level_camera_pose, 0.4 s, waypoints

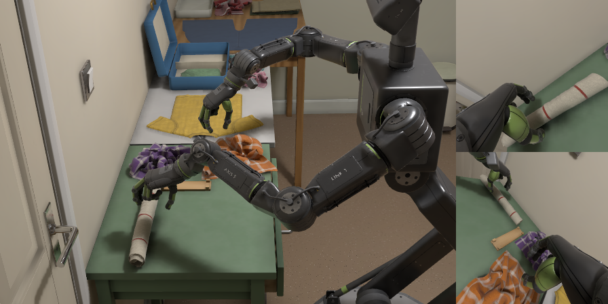R -62 894 1726, -1 100 0, -95 -1 -31, 35, tips 15 22 124, 24 71 125, 6 72 125, -10 40 66, -21 39 60. L -233 957 1405, -26 97 -1, 97 26 -2, 63, tips 15 -8 124, 24 -85 125, 6 -87 125, -10 -40 66, -22 -39 60. Base. Camera 1828, -2 50 87, 100 3 0
R485724681499600500405499469035t500500500i500500500m500500500r500500500l500500500 L442739601474597499597526498063t500500500i500500500m500500500r500500500l500500500 B500500500

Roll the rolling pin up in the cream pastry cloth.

R485724682499600500405499469034t500499500i500501500 L439742602471596500596529497064t500501500m500501500r500500501l501500500
